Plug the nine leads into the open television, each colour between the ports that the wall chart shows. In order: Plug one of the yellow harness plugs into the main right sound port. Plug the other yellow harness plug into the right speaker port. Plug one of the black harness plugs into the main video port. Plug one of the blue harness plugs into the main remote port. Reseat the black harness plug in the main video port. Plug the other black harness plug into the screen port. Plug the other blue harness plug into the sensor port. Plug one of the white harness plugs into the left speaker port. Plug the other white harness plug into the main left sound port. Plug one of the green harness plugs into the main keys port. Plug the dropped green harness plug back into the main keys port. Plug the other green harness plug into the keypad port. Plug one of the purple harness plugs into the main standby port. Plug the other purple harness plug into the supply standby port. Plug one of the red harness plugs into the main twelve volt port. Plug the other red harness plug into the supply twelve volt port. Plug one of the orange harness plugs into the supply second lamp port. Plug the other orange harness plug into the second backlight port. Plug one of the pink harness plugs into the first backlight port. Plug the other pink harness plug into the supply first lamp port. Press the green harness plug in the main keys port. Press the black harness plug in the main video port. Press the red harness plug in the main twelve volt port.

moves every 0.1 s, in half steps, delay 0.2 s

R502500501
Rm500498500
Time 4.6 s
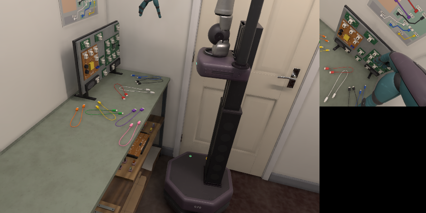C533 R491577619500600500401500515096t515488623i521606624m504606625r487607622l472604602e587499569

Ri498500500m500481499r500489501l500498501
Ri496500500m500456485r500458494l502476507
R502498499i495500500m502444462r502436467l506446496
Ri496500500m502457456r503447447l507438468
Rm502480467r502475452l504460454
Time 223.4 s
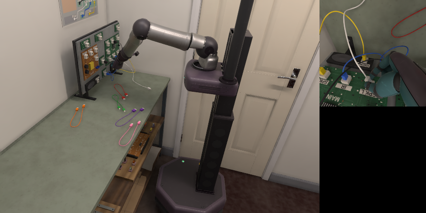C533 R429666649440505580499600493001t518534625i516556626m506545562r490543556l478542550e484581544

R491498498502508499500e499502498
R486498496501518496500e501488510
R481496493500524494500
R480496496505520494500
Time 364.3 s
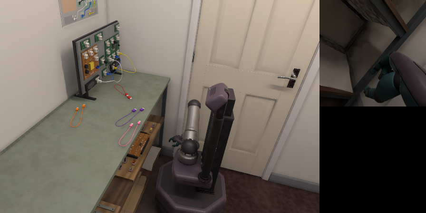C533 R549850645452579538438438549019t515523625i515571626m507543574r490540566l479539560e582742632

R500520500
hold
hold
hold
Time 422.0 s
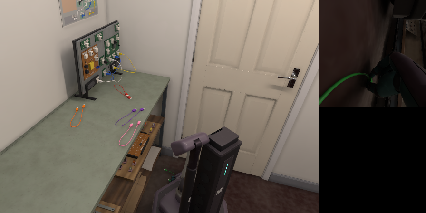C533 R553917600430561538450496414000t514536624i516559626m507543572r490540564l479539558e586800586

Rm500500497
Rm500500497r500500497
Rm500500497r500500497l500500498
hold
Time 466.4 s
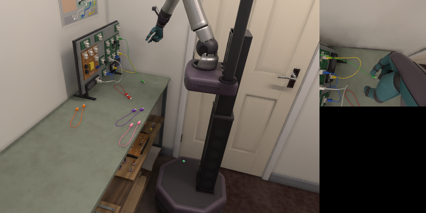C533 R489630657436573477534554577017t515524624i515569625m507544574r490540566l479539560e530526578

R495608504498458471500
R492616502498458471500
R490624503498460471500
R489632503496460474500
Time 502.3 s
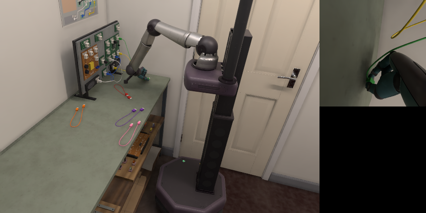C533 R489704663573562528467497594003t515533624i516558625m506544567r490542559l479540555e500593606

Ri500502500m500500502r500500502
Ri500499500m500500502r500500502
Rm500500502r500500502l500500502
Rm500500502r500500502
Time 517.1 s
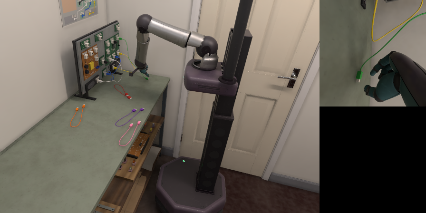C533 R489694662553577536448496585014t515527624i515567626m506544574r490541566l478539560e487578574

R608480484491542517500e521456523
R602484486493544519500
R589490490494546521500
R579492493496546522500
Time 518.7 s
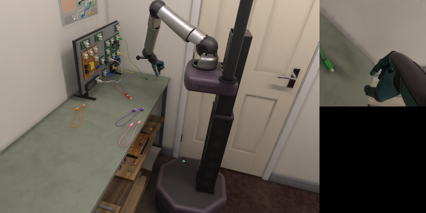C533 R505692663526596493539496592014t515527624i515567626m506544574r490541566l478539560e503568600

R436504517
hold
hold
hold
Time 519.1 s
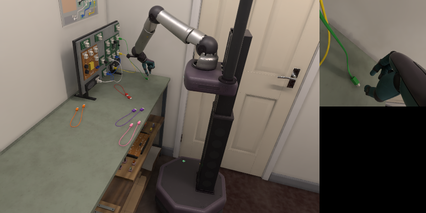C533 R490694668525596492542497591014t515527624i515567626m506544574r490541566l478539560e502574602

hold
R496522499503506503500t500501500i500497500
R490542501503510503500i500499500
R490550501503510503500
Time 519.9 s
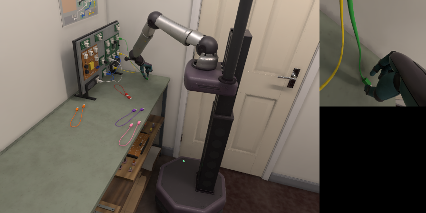C533 R487701668523597492546496588012t515528624i515566626m506544574r490541566l478539560e500582604

hold
hold
Rt500505500i500494500
R501500498
Ri500493500
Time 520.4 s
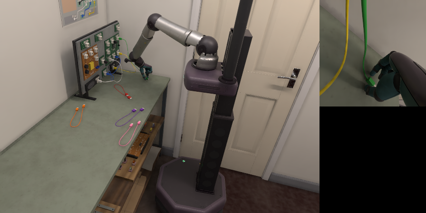C533 R487704668523597492546496589012t515528624i515566626m506544574r490541566l478539560e500584604

R502502499t501505500i501493500
Rt501505500i501493500
Rt501505500i501493500
Rt501506499
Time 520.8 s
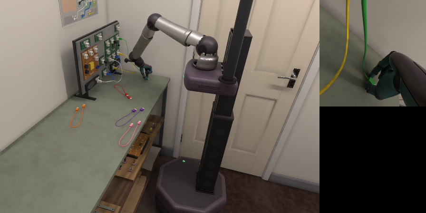C533 R487704668523597492546496589004t514532625i516558626m506544574r490541566l478539560e500584604

Ri501494498r500500499
Rt502510497i502490496m500500497r500500497l501501498
Rt502514495i502486494
Ri502488495m500500497r500500497l501501497
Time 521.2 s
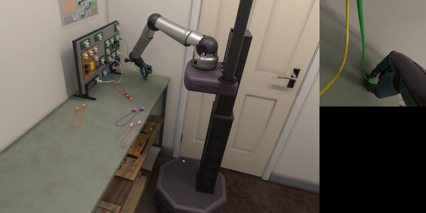C533 R487704668523597492546496589001t514533625i516555626m506544574r490541566l479539560e500584604

Rt503515496i502488496m500500497r500500497l501500497
Rm500500497
Rm500500497r500500497l500500498
Ri502487495m500500497r500500497l500500498
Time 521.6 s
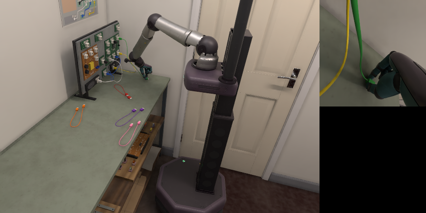C533 R487704668523597492546496589000t513534624i517554626m506544570r490541562l479540556e500584604

hold
Rm500500497r500501497l500501498
hold
Rt504514495m500500497l500501498
Rm500501498r499501498
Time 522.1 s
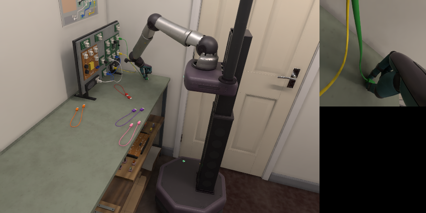C533 R487704668523597492546496588000t513534625i517553626m506544565r490541558l479541553e500584604

hold
Rm500501499r499501499l500501499
hold
R501500498500496500500t504512497i501491497
R501500498500490500500t505510497i501492497r500501500e493498490
R503500497499482498500t504509498i500494498
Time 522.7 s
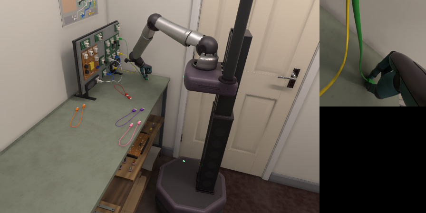C533 R487704668523597492546496589000t513534624i517553626m506545563r490542556l478542551e500584604

R503500495499476498500t504508498m500500501r500500501l500500501
R503500495499472498500t504507498i501494498m500499502r500499502l501499502
R501500496500468500500t502507498i501494498m500499503
R503500495500464500500t501506499m500499503r500499502l501499502
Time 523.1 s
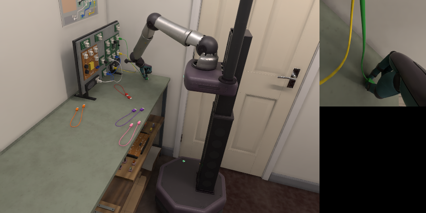C533 R487704668524597495536496593001t515534624i516555626m506545564r490542557l478542552e499582602

R503500495500462500500r500500502
R502500493500460500500i501494498m500500502
R501500496500458500500t501505499l500500501e482492468
R502502493499456498500m500500502r500499501
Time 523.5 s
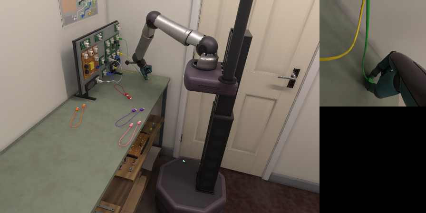C533 R487704668525597500516496599000t516534625i516555626m506544567r490542559l479541554e498579599

R502502493499456496500
R502502493500462494500t500504499
Rr500500501l501500501
hold
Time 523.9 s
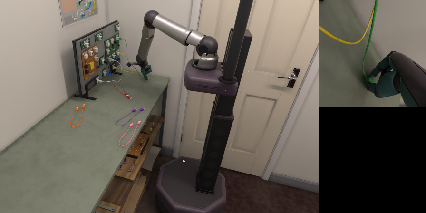C533 R487704667526596505492497600000t516535625i516556626m506544569r490541560l478540555e495579594

hold
hold
R502502499500486494500
R501502498503472489500
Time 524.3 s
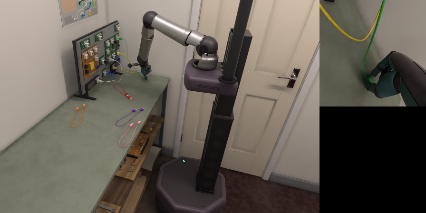C533 R487704667527596507487497599000t515535625i516556626m506544569r490541561l479540555e494579592

R501502496505462482500
R500502492506458479500e462538430
R500504492510460476500e459554418
R500504492512460476500
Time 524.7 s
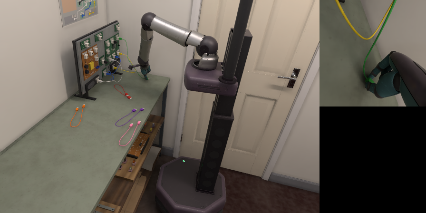C533 R487704667532594513470497595000t515534625i516556626m506544569r490541561l479540555e490582586

R498504492513464475500
R500504494513466475500
R500504494515468475500
R500504494517472474500
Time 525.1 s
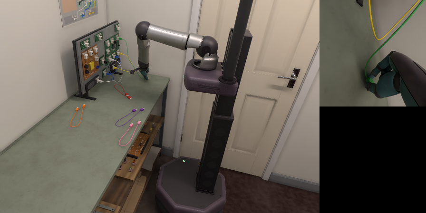C533 R487704666541587526451497587000t515534625i516556626m506544569r490541561l479540555e484592571

R498506492518478476500e495542456
R496504495518484478500e500496508
R496504495518490478500
R497504497518494478500
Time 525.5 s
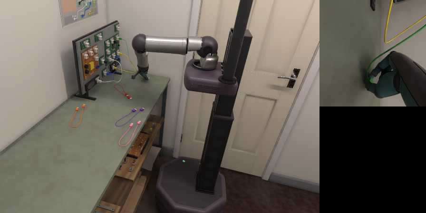C533 R487704666548578540439497579000t515534625i516556626m506544569r490541561l479540555e482602561

R498504494518498478500
R498504494517500478500
R499504496517502480500
R499504496516502483500
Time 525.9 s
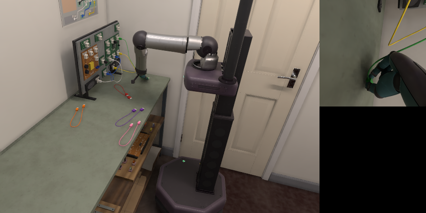C533 R486704666556567549437497577001t515534625i516556626m506544569r490541561l479540555e483599565

R499504496512502486500
R501502496511502486500
hold
hold
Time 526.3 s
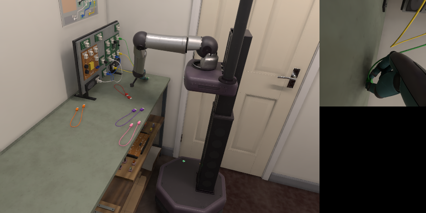C533 R486704665562558553437497578000t515534625i516556626m506544569r490541561l479540555e483601567

hold
hold
R504502501504500507500
R505502503506500513500
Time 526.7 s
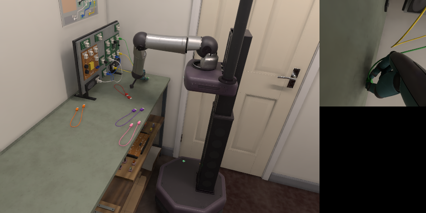C533 R486704665563556553437497578000t515534625i516556626m506544569r490541561l479540555e483602567

R507502502506500513500
R505500503
R505500503
hold
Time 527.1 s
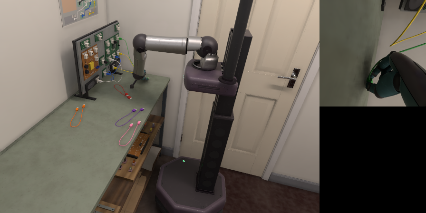C533 R487705665560558555438491578000t514534625i516555626m506544569r490541561l479540555e483604564

R505500503
hold
hold
R502498501t502511497i502488496
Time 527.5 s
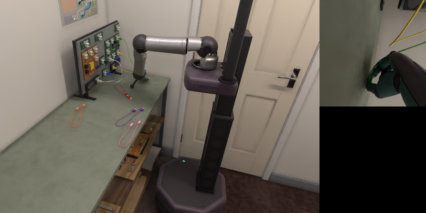C533 R487705665560558555438491578000t514534625i516555626m506544569r490541561l479540555e483604564

R502490501500498500500t503520493i504479492m500500499r500500499l500500499
R504470501498494499500t504528488i506471486m500500498r500501498l500500498e498482478
R504444501493486498500t504525490i505475488m500500497r500500497
R502420499491480497500t502517494i503483493m500500497r500501497l500501498
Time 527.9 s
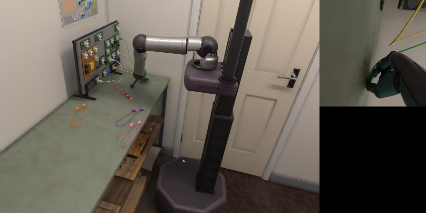C533 R487704666560558555437491577000t514535625i516554626m506544568r490541560l479540555e483603563

R501410498489474497500t502514496i502486495m500500497l500501498
R505416494490474495500r500501498l500501498
R507428494491476492500m500501498r500501498
R508436491495476491500
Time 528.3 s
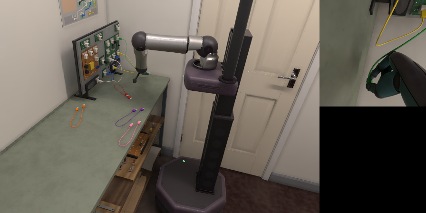C533 R487691666553560560427496568000t514534625i516554626m506544564r490542558l478541552e482598553

R506438492498472488500
R503436489504464484500
R500432485507458483500
R499430484509454483500
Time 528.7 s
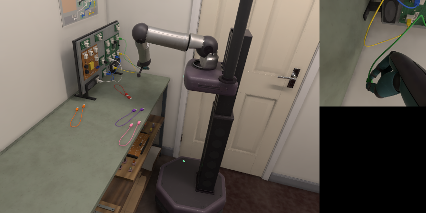C533 R487680664548558566418502557000t514534625i516554626m506545563r490543556l478542551e484583556

R499428484509454483500t503516495i503484494
R502426485509454481500t503519493i503481492
R503422489507454481500t503522492i504479491
R503418495502454479500t503519493i501481492l500500499
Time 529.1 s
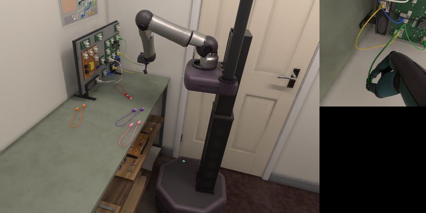C533 R486668662534550580407509535000t514535625i518554626m506545563r490543556l478542551e488569559

R502414501499454477500t506520493i499479491
R498412507496458472500t509522492i502477489
R495414510495462468500t510525490i501474487
R492416515495466464500t511528488i505472485
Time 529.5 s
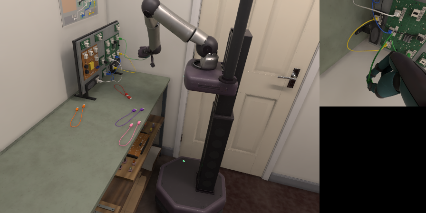C533 R485655662519546587403521510000t510536624i517553626m506545563r490543556l478542551e497552564

R491418517497468461500i505473486
R489420518498470459500
R489422518500470458500
R487428519504472457500
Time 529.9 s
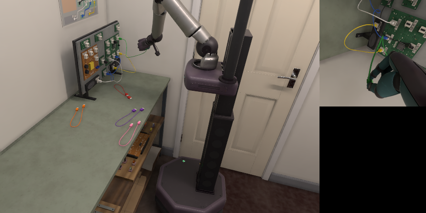C533 R483642665512544589409541492000t512535624i517553626m506545563r490543556l478542550e510537567

R487432520506474457500
R487436519508474456500
R485436519510476457500t510526490i504476489
R487438519513476459500t510527488i504474487
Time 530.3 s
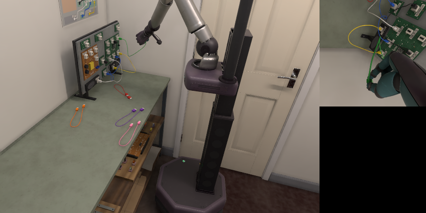C533 R481631668509540591424562480000t512535624i517553626m506545563r490543556l478542550e524528573

R486444517515476458500t510529487i505473486
R486450515517476457500t508526489i505475488
R485456513517476459500t506519493i503482492m500500499
R485462513520478461500t504514496i502486495
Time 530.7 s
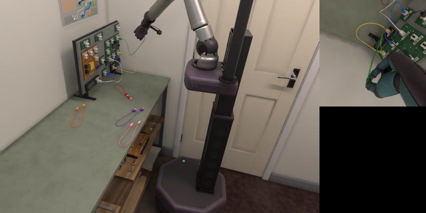C533 R478621671504531595444580477000t516535625i516554626m506545563r490543556l478542550e533524579

R487466512522480460500
R486472510526480461500i501485494
R486478508528480460500t502514495
R485486506528482462500
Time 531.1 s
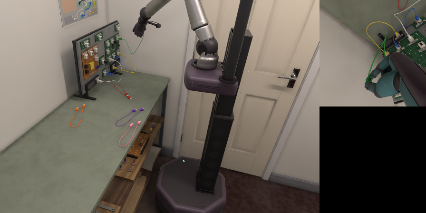C533 R475615673498520598466592481000t517534625i516554626m506545562r490543556l478542550e532525579

R487492506531482464500
R489498503533484465500t501515495
R490502503536484466500
R490504501536486466500
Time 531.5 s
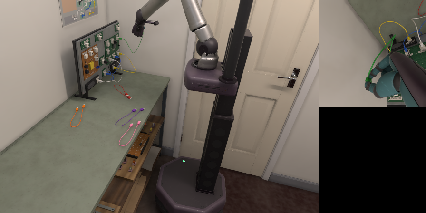C533 R472613675491504599488599495000t517534625i518554626m506545562r490543556l478542550e525527576

R490506501538488468500
R490508501539490470500
R490508501541490471500
R490508501541490471500t501515495
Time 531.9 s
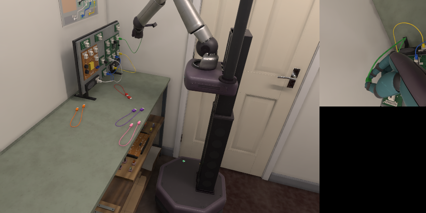C533 R470614675483486598506599515000t516534625i518554626m506545562r490543556l478542550e515533570

R490508501541490471500
R490510501542490473500
R492510500542492473500
R492510500544492474500t501515495
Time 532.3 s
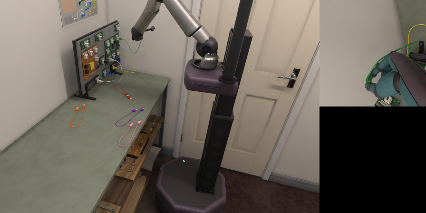C533 R468614675474468591520590537000t515534625i518554626m506545562r490543556l478542550e505542567

R492510500544492474500t502516495i501484494
R490510501544492474500t501514496i500485495
R490510503545494476500
R490510503545494476500t502514496
